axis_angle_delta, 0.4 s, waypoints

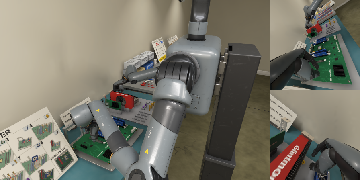R 590 -359 72, 0 0 -100, 99 -11 0, 9, tips 16 28 123, 25 64 125, 6 44 74, -13 40 66. L 432 171 117, 0 0 -100, -46 89 0, 0, tips 17 -36 124, 24 -56 125, 6 -44 75, -13 -40 67. Base. Camera -33 741 702, 37 -83 -43, -91 -41 0

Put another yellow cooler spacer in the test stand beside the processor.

right position: 0.1 1.4 -0.6; rotation: -0.99 0.02 0.13 0.1; gripper: 0.9; thumb: 0.0 0.1 0.0; index: 0.0 0.0 0.0; middle: 0.0 0.0 0.0; ring: 0.0 0.0 -0.1
left position: 0.0 0.1 0.0; thumb: 0.0 0.0 0.0; index: 0.0 0.0 0.0; middle: 0.0 0.0 0.0; ring: 0.0 0.0 0.0
base: 0.0 0.0 0.0
